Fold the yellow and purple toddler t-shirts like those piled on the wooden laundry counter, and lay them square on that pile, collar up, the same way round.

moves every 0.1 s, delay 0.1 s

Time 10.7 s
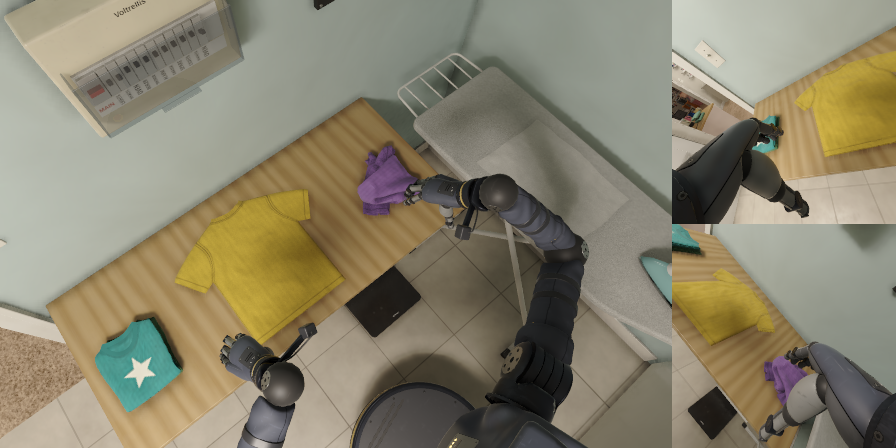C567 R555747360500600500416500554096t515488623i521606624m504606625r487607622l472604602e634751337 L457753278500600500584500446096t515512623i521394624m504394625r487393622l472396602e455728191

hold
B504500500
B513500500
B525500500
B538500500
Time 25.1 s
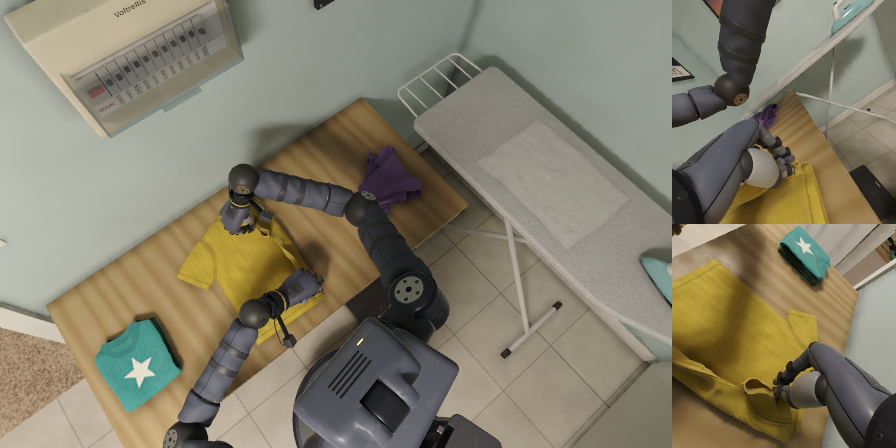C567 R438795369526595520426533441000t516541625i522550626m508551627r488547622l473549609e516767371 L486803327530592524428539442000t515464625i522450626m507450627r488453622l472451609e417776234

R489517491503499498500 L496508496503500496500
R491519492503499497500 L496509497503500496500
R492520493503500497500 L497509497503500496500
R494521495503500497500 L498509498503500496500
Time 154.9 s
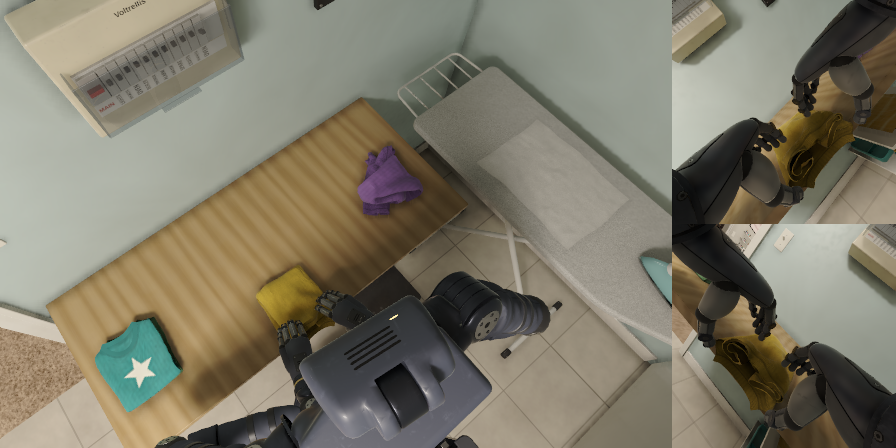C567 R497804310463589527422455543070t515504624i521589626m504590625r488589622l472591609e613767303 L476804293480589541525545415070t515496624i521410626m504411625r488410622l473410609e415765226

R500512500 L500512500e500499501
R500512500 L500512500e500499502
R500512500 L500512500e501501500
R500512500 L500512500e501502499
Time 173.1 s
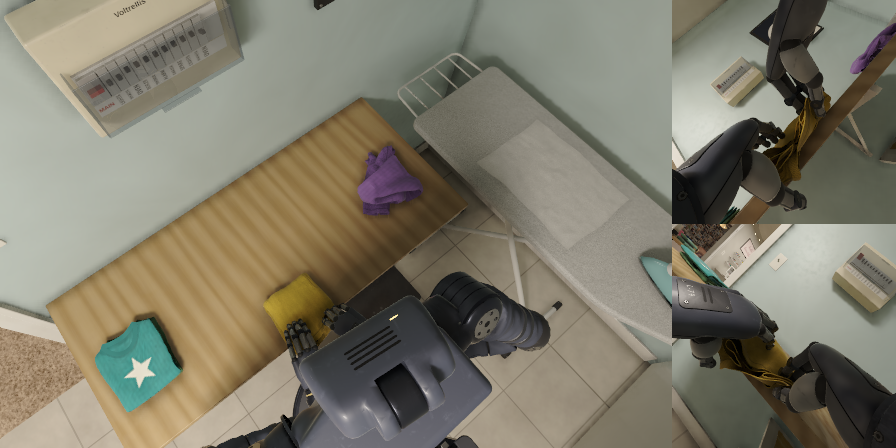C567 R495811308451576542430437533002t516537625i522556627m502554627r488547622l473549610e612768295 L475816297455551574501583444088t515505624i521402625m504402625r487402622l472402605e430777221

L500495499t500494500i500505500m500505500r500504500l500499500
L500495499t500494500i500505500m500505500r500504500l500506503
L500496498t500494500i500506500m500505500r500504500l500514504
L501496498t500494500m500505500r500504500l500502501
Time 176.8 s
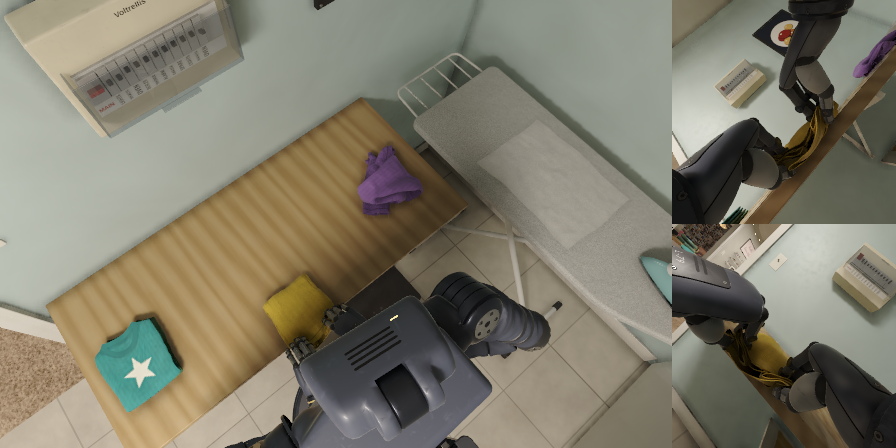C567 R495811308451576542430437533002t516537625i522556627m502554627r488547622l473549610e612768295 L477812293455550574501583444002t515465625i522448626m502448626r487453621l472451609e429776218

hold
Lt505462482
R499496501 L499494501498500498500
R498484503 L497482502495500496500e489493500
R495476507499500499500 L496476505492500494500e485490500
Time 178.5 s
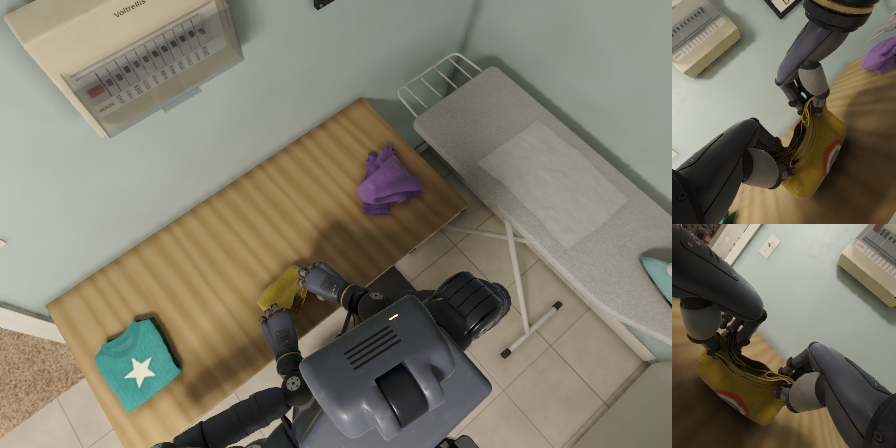C567 R479785328461587530423451541002t516538624i522556627m502554627r488547622l473549610e594777315 L464788309476585548522553418002t515465625i522448626m502448626r487453621l472451609e411761224

R483484521493500494500 L481482524493500494500
R483484521492500494500 L481482523492500494500
R484484520492500494500 L481482523491500494500
R484483519492500494500 L481482523491500493500e488476518
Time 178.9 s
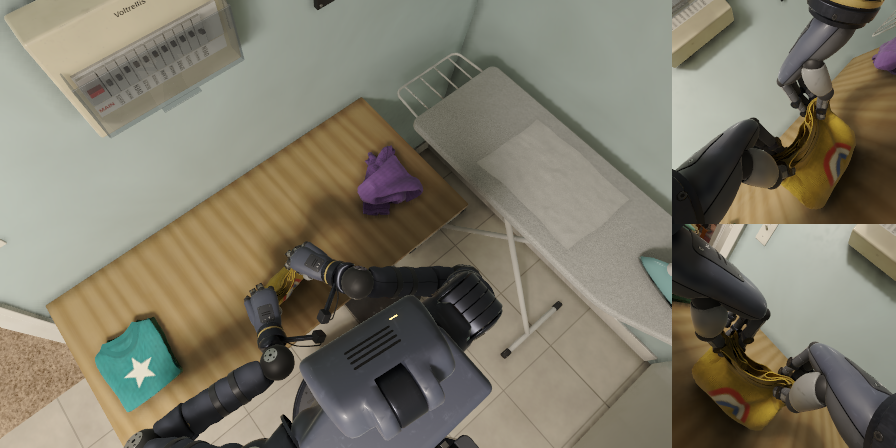C567 R472778337469593521419463546002t516538624i522556626m502554627r488547622l473549610e578779327 L456780319483591539526542413002t515465625i522448626m502448626r487453621l472451609e404753231

R485482518492500494500 L482481522491500492500e488475517
R487481517492500494500 L483480521491500492500e490476516
R488481515492500493500 L485479519491500493500e492477516
R489480514492500493500 L487477517491500493500
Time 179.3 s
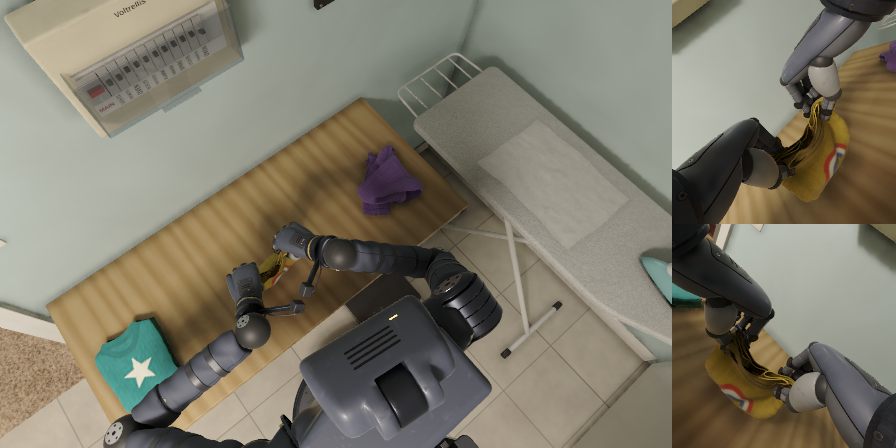C567 R466771344478597509416476549002t516538624i522555626m502554627r488547622l473549610e563776337 L448772328493596526530527408002t515465625i522448626m502448626r487453621l472451609e399743238

R489479514493500494500 L488477515491500493500
R490479513493500494500 L488477514490500492500
R491478511492500494500 L489476513490500492500
R493483508494500495500 L493480510493500494500
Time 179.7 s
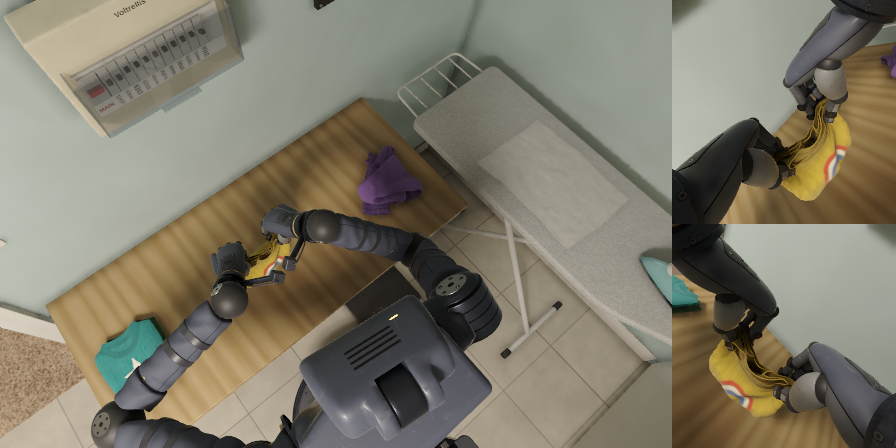C567 R462762350487599498415490551001t516538624i522555626m502553627r488547622l473549610e548770345 L443763334504599513532511406002t515465625i522448626m502448626r487453621l472451609e397734244

R497491504 L497490504
hold
R501500499500500500500
hold
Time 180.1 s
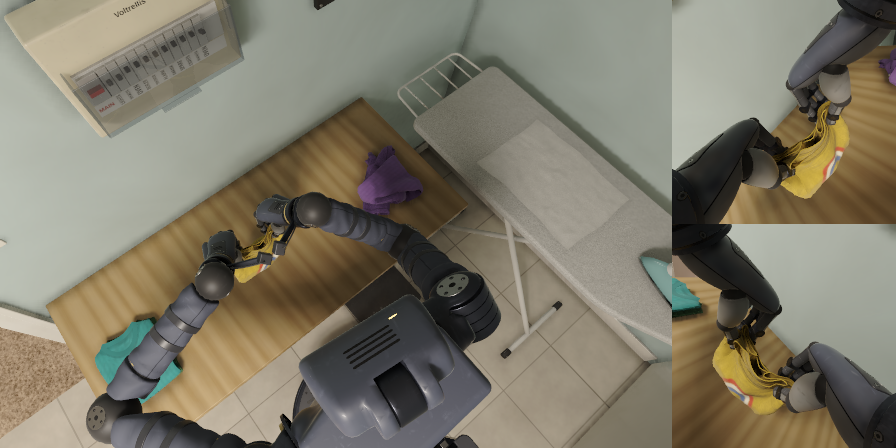C567 R460757352492599492414497551001t516538624i522555626m502553627r488547622l473549610e542766348 L441757337510599506532503405002t515465625i522448626m502448626r487453621l472451609e396730247

hold
B500500501
B500500509
B500500524
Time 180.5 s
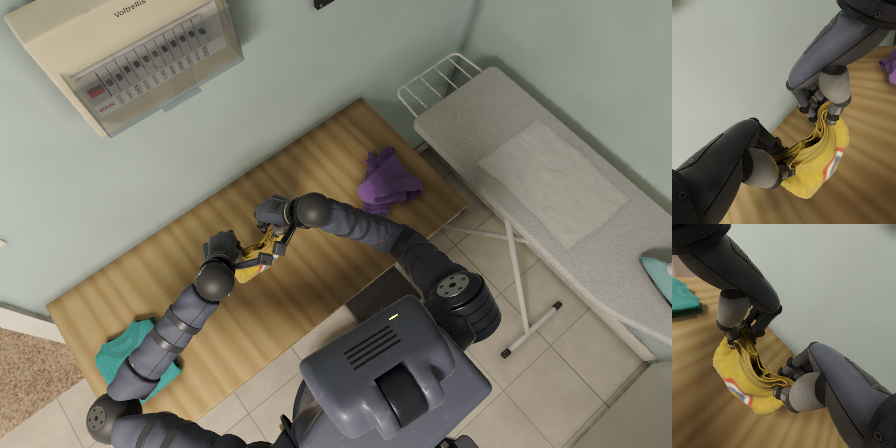C567 R460758352492599492414497551001t516538624i522555626m502553627r488547622l473549610e542766348 L441758337509599507532503405002t515465625i522448626m502448626r487453621l472451609e396730247

R499499499 B500500541
R498499498 L498500498 B500500555
B500500564
R499500498 B500500569
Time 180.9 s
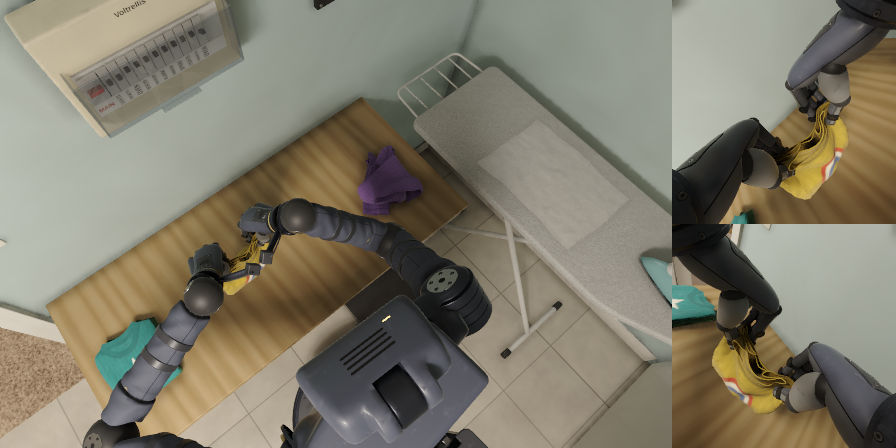C567 R449757344493599491409497542001t516538624i522555626m502553627r488547622l473549610e531766349 L432758327508599508542503409002t515465625i522448626m502448626r487453621l472451609e397730233

L500499499 B500500567
B500500561
B500500550
L501500501 B500500537
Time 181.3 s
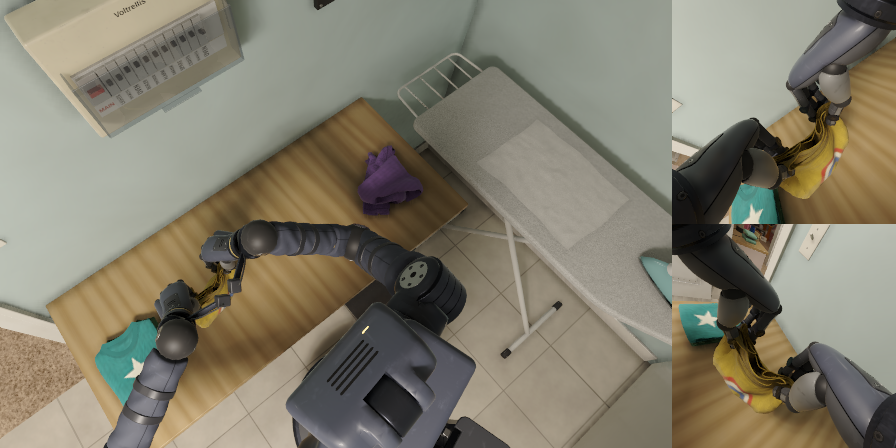C567 R431758326495599490403497523001t517538624i522555626m502553626r488547622l473549610e510766348 L417757306507599509559503420002t514465625i522448626m502448626r487453621l472451609e402730207

R501500502 B500500520
L501500502499500500500 B504500506
B516500499
R500500502 L500500503 B532500499
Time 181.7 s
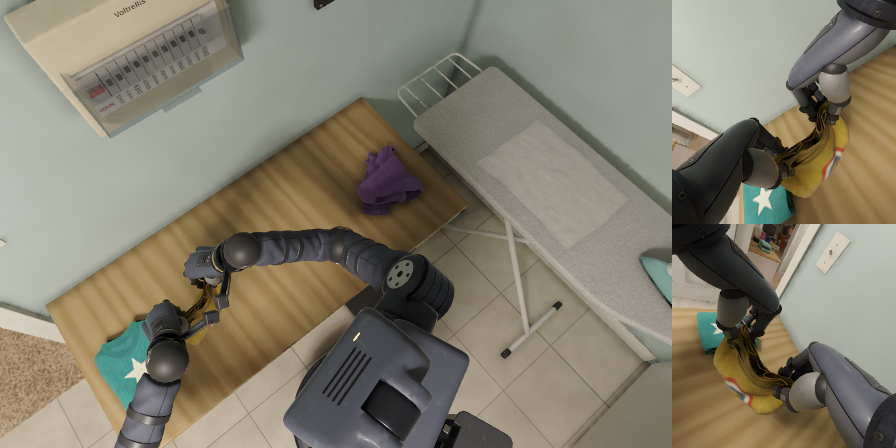C567 R425757319495599490401497516001t517538624i522555626m502553626r488547622l473549610e502766347 L413757298506599510565503424002t514465625i522448626m502448626r487453621l472451609e404730199

R496502503 L496502503 B545500499
B550500500
B547500500
B536500500
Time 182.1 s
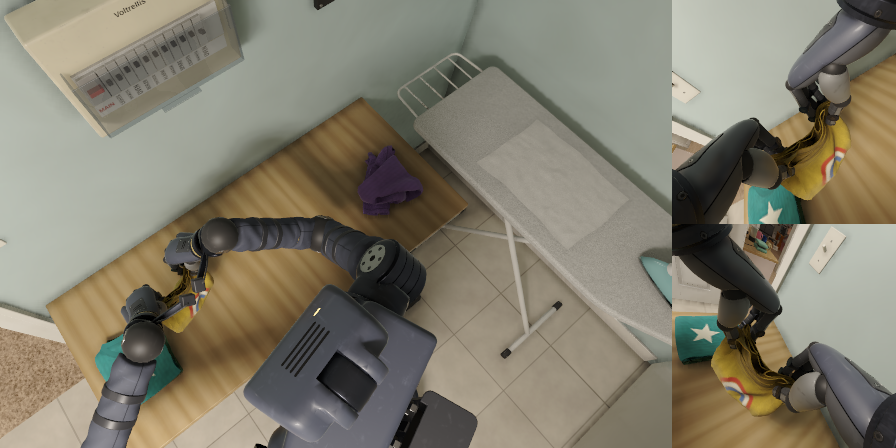C567 R410758328495599490401497516001t517538624i522555626m502553626r488547622l473549610e488766355 L398758307506599509565503424002t514465625i522448626m502448626r487453621l472451609e389730208

B520500500
hold
hold
hold
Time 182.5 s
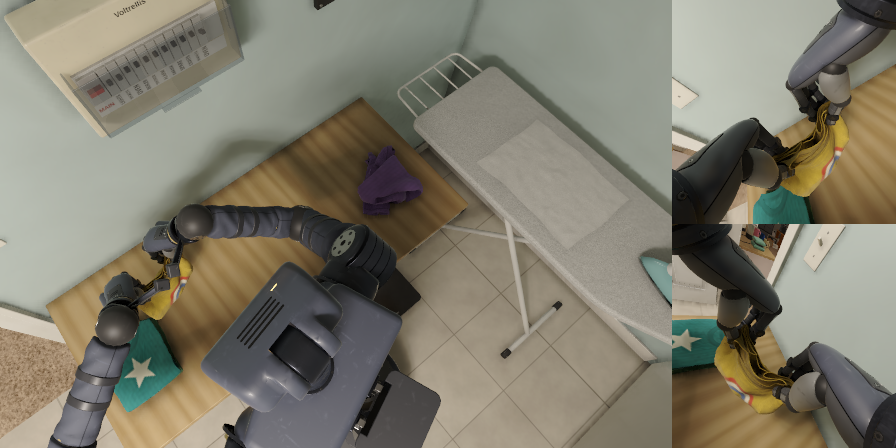C567 R400758334496599490401497516001t517538624i522555626m502553626r488547622l473549610e479766360 L388758313507599509565502424002t514465625i522448626m502448626r487453621l472451609e380730213

hold
hold
hold
hold
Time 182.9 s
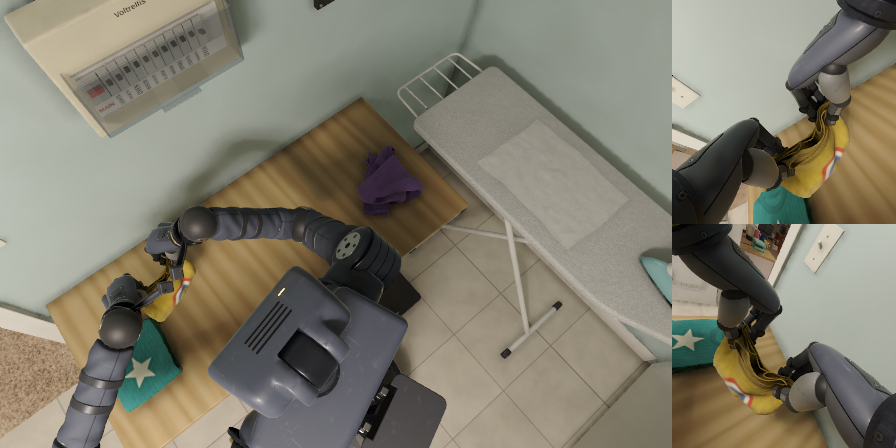C567 R401758333495599490401497516001t517538624i522555626m502553626r488547622l473549610e479766360 L389758312506599509565503424002t514465625i522448626m502448626r487453621l472451609e381730213

hold
hold
hold
hold
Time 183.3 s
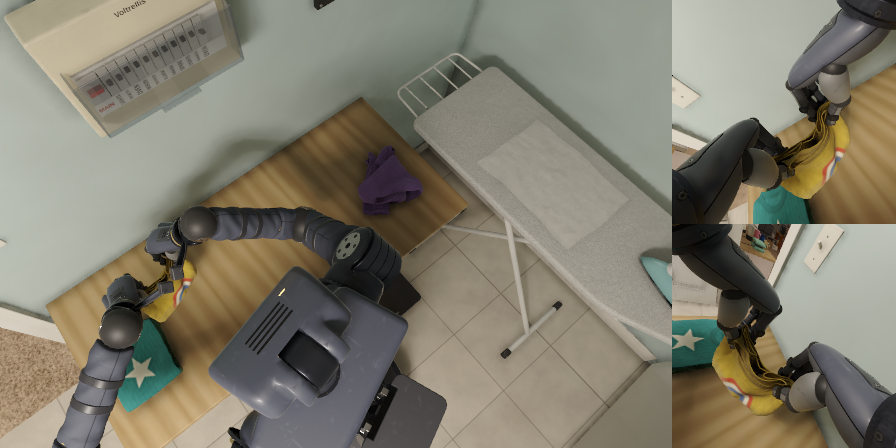C567 R402757333495599490401497516001t517538624i522555626m502553626r488547622l473549610e479766360 L390757312506599509565503424002t514465625i522448626m502448626r487453621l472451609e381730213

R497499485499504499500 L492499487499504499500
R494497469499509498500e479496487 L486497474499509498500
R492496461499511498500e475489492 L482497467499511498500
R492497461499511498500e475484497 L483497467499511498500
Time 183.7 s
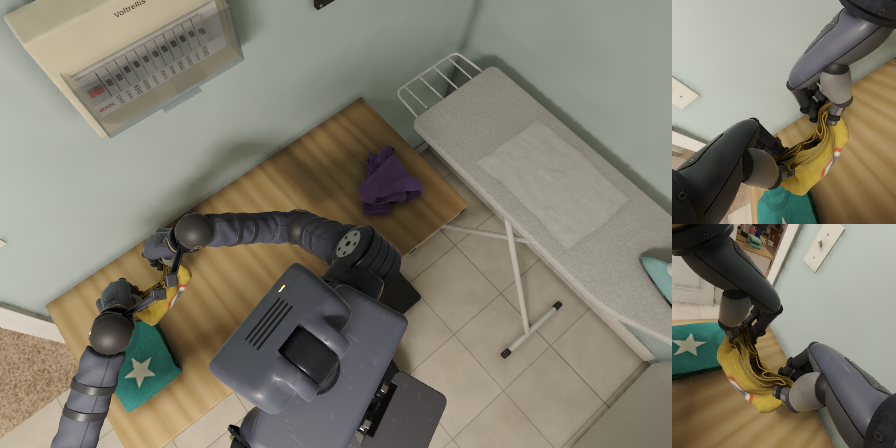C567 R400757327496599489403498522001t517538624i522555626m502553626r488547622l473549610e475766357 L387757307508599507560501420002t514465625i522448626m502448626r487453621l472451609e381729206

R493498464498510498500e474482496 L485498469498511498500
R494498466498510498500e473481494 L487498470498511498500
R494499465498511498500e472481490 L488499469498511498500
R494499463498511498500e473480488 L488499466498511498500
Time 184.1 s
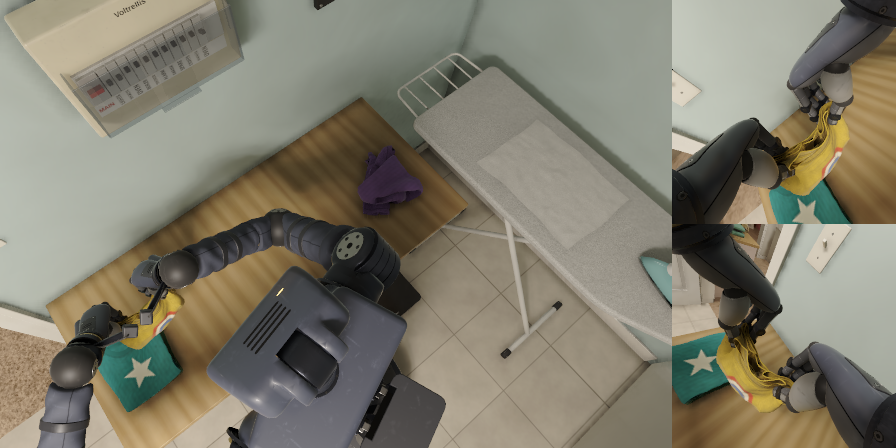C567 R397756311497599487407502537001t516538624i522555626m502553626r488547622l473549610e463758355 L380756293512599504546498411002t514465625i522448626m502448626r487453621l472451609e384725190

R494499462498509498500e474479486 L489499465498509497500
R495499464498507498500e475479485 L490500466497506497500
R495500465497504497500e478480486 L492501467496503497500
R496501465495502496500e480479487 L494501467496501497500
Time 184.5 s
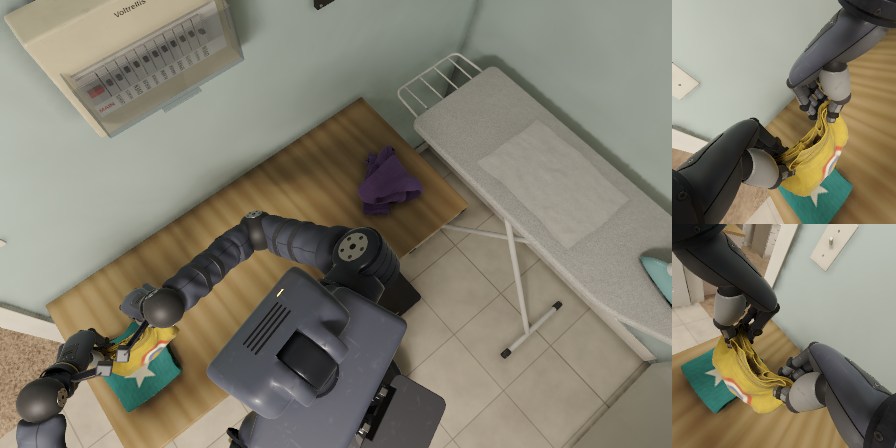C567 R394756295498599485413505550001t516538624i522555626m502553626r488547622l473549610e452749349 L375756278516599499534494406002t515465625i522448626m502448626r487453621l472451609e389722178

R496501465495500496500e482479488 L495501467496500496500
R496501464495500497500e483479487 L497502466495500496500
R497502464495500497500e484478486 L498502466495500497500
R498502467496500497500e487481486 L500502468496500497500
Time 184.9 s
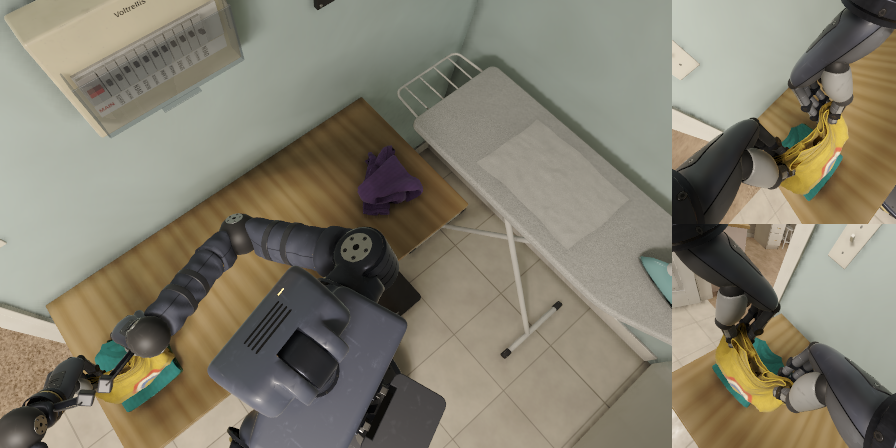C567 R393757279503598479415513551001t516538624i522555626m502553626r488547622l473549610e444740343 L373757263521598493533486406002t515465625i522448626m502448626r487453621l472451609e394718169

R499501479497500498500e492488490 L500501480
hold
L500500501499501500500
hold
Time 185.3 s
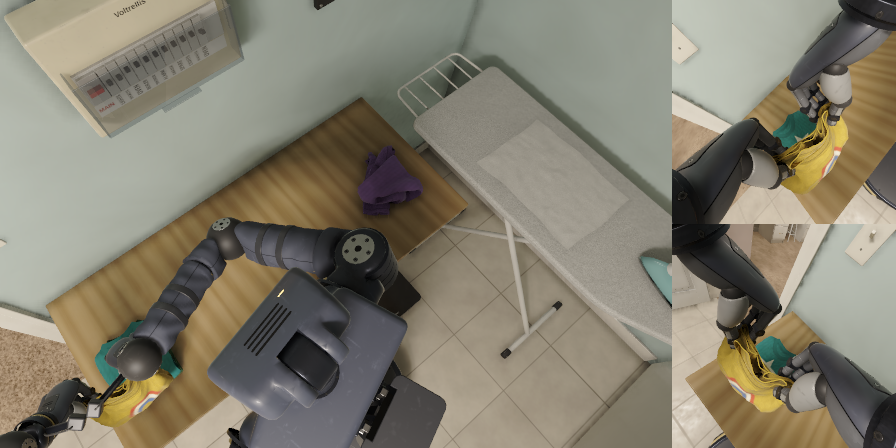C567 R392757269506597475415518550001t516538624i522555626m502553626r488547622l473549610e440735339 L373757254523597490532483407002t515465625i522448626m502448626r487453621l472451609e398716163

hold
hold
hold
hold
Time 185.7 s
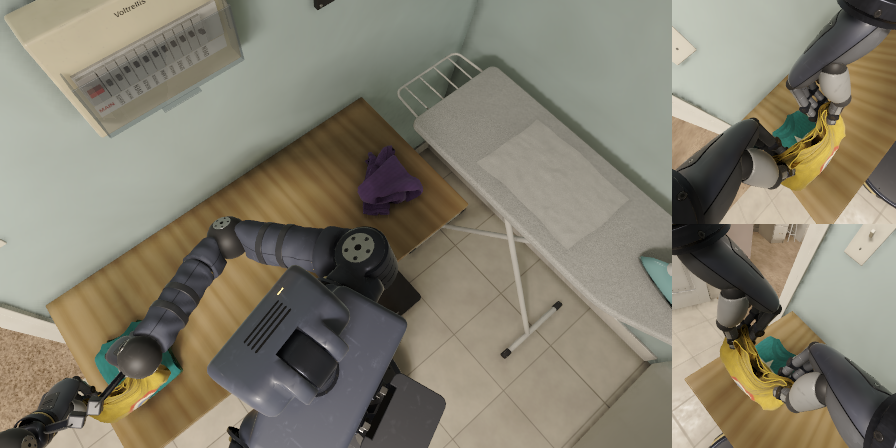C567 R392757270506597475415518550001t516538624i522555626m502553626r488547622l473549610e440735339 L373757254523597489531482407002t515465625i522448626m502448626r487453621l472451609e398716164

hold
hold
hold
hold
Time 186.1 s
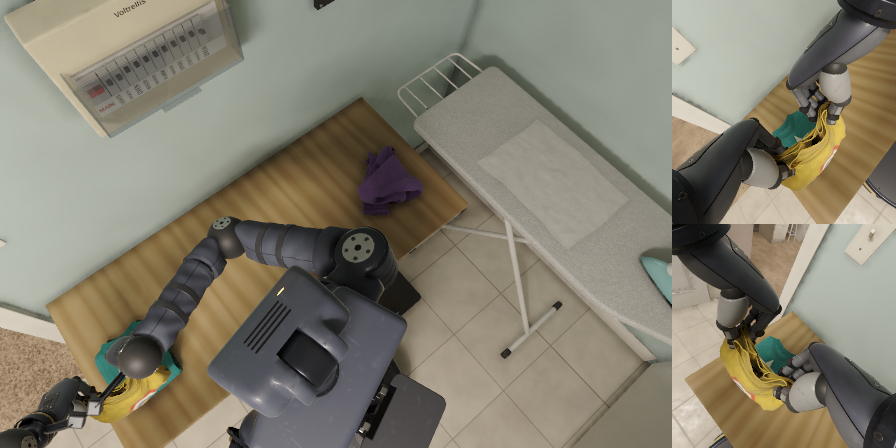C567 R392757270506597475415518550001t516538624i522555626m502553626r488547622l473549610e440735339 L373757254523597489531482407002t515465625i522448626m502448626r487453621l472451609e398716164

R503506494499500499500e499497500 L503507494498500498500
R505514488497500497500e498495500 L506514489497500497500
R505519489496500496500e499496503 L505519489496500497500
R503521493495500496500e501498506 L503520492496500497500
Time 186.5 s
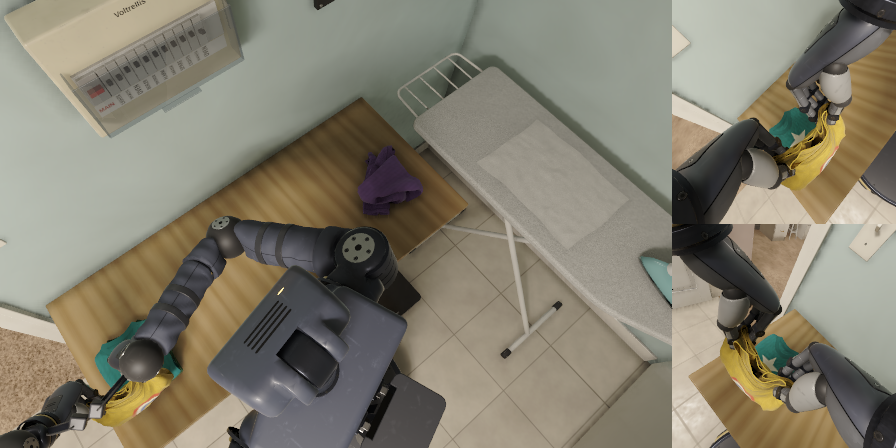C567 R393760267507596473416521550001t516538624i522555626m502553626r488547622l473549610e440734339 L374760252525596487531479407002t515465625i522448626m502448626r487453621l472451609e399716162

R500522498495500496500e503498510 L501522498495500496500
R498521503495500496500e503497512 L498521503494500496500
R495515509494500496500e503494515 L494515508494500495500
R491508512494500495500e503492516 L491508512494500495500
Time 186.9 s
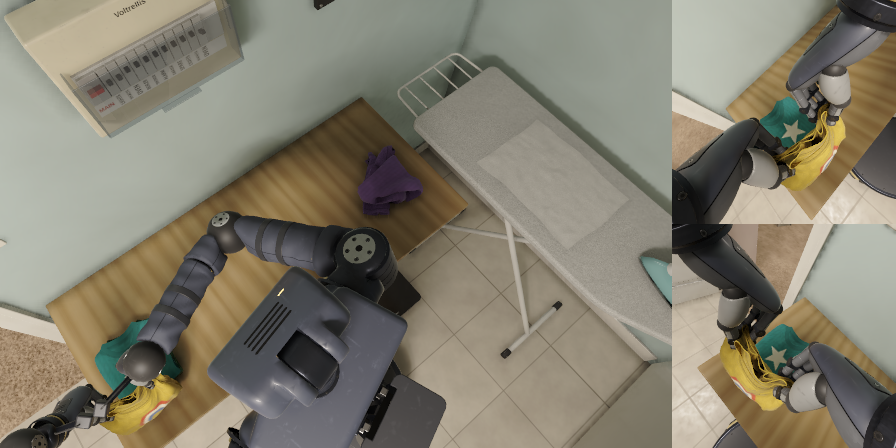C567 R394769265513593467417529548001t516538624i522555626m502553626r488547622l473549610e440732342 L375769250531593480530471409002t515465625i521448626m502448626r487453621l472451609e398719165

R488503515494500495500e505496515 L488503516494500496500
R486502518494500496500e506500513 L486503518494500496500
R485504520494500496500 L485504519494500496500
R485506519494500495500 L485505519494500496500
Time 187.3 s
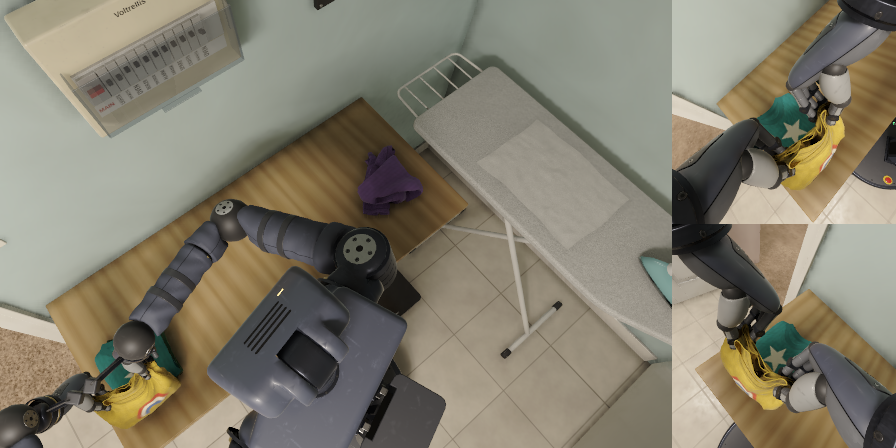C567 R389772271519589458420539545001t516538624i522555626m502553626r488547622l473549610e442731349 L370772256537589472527461412002t515465625i521448626m502448626r487453621l472451609e391723176

R486508518494500495500 L486507518494500495500
R486509517494500495500 L486509517494500495500
R487511517494500496500 L487511517494500496500
R487512516495500496500 L487512517495500497500
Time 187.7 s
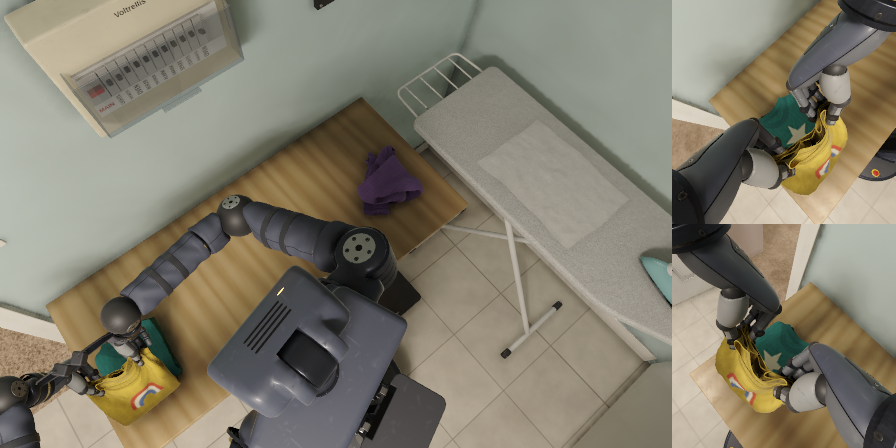C567 R383775279526583451423549541001t516538624i522555626m502553626r488547622l473549610e445733352 L364775263544583464524451416002t515465625i521448626m503448626r487453621l472451609e384726190

R488514516496500496500 L488514515495500497500
R489515514496500497500 L489515514496500497500
R490516513496500497500 L489516513496500497500
R490517513496500497500 L490517513496500497500
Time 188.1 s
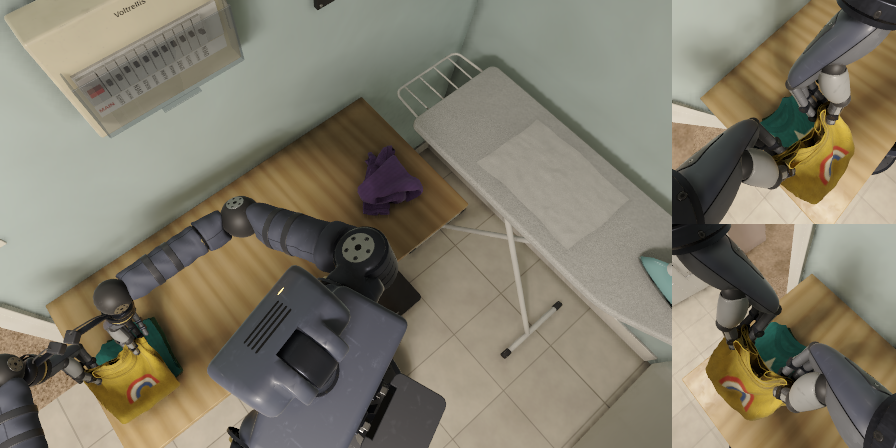C567 R378781285531578445426556537001t516538624i522555626m502553626r488547622l473549610e446736352 L359780270548577459521444420002t515465625i521448626m503448626r487453621l472451609e381728203

R491518512496500498500 L491518512496500498500
R491519511497500498500 L491519511497500498500
R492520510498500498500 L492520510498500498500
R493521509498500498500 L493521509498500498500
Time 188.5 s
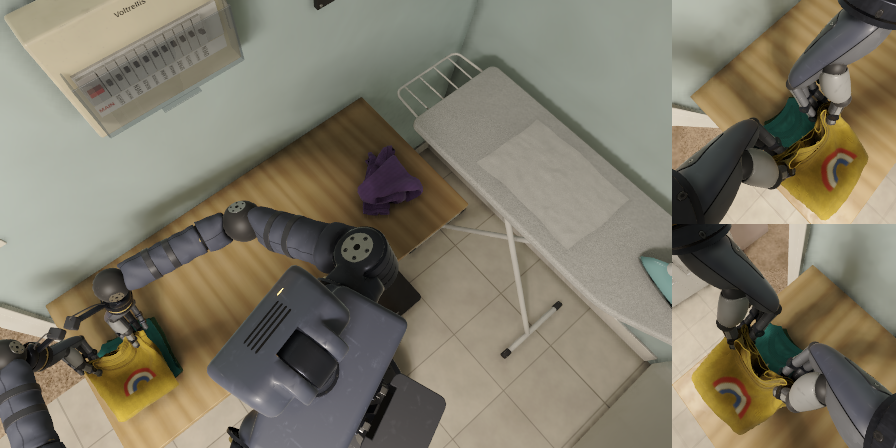C567 R374788290534573441428561534001t516538624i522555626m502553626r488547622l473549610e446739350 L355788275552573455519439423002t515465625i521448626m503448626r487453621l472451609e381731216

R494521508498500498500 L494521508498500499500
R495519507498500499500 L494520507498501499500
R497512504 L497512504
L499504502
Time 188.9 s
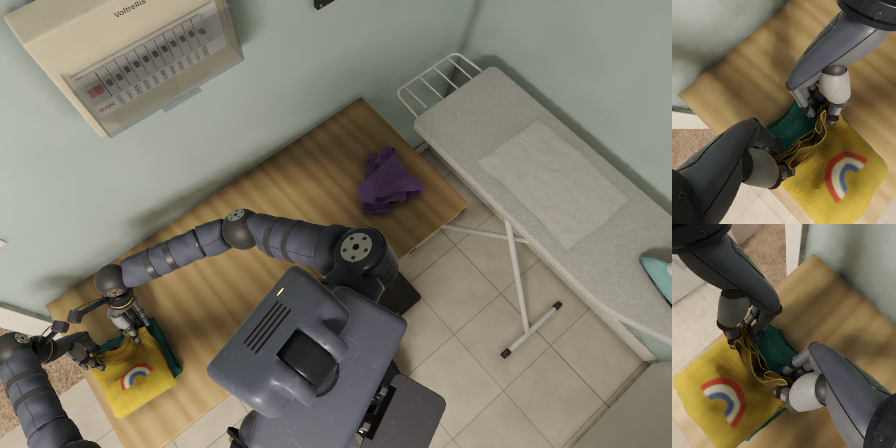C567 R371797294536570438430564531001t516538624i522555626m502553626r488547622l473549610e446742346 L352797278554570452517436425002t515465625i521448626m503448626r487453621l472451609e382733227

R500500500
hold
hold
hold
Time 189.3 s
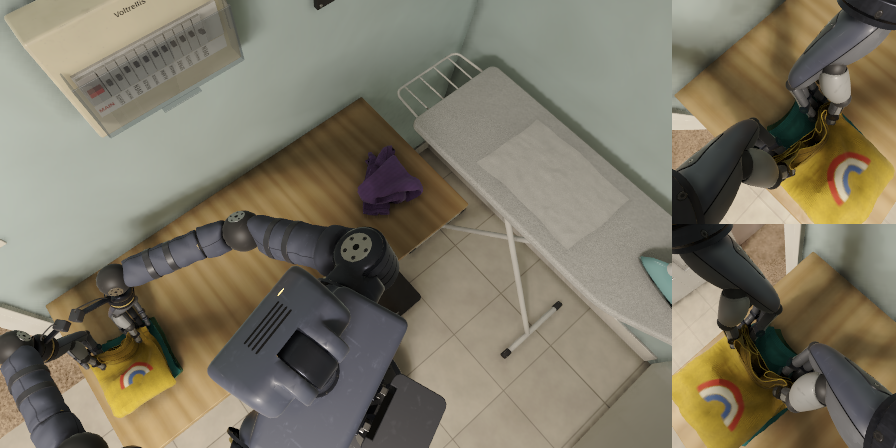C567 R371798294536570438430564532001t516538624i522555626m502553626r488547622l473549610e446742346 L352798279553570452516436425002t515465625i521448626m503448626r487453621l472451609e382734229

hold
hold
hold
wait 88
R501499502 L501499502
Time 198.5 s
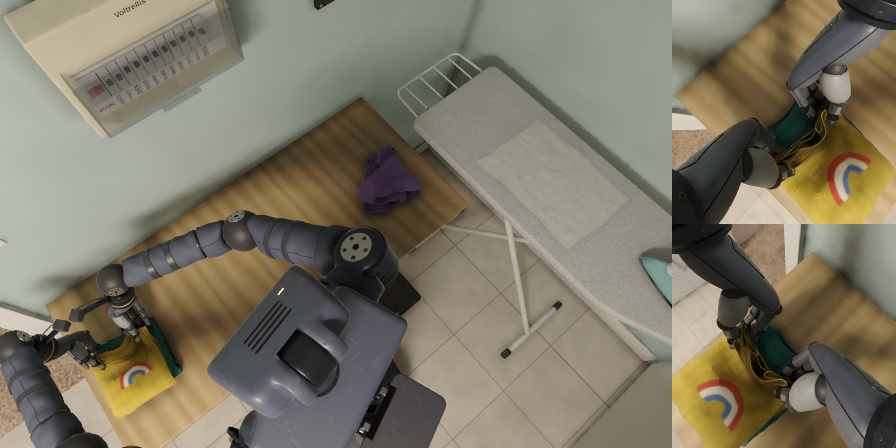C567 R370798294536570438430564532001t516538624i522555626m502553626r488547622l473549610e446742346 L352798279553570452516436425002t515465625i521448626m503448626r487453621l472451609e382734229

R502499504 L502499504
R502499506 L503499506500500501500
R502500507501500500500e501497506 L502499506
R502499506 L502500505501500501500
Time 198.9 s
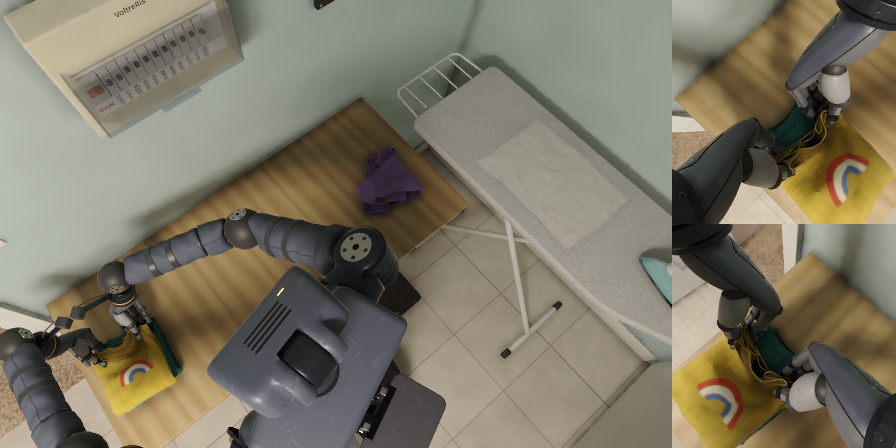C567 R371798296536570438430564532001t516538624i522555626m502553626r488547622l473549610e447742347 L352798281553570452517436425002t515465625i521448626m503448626r487453621l472451609e382734229

R502499505 L502500505
L501500503
hold
hold
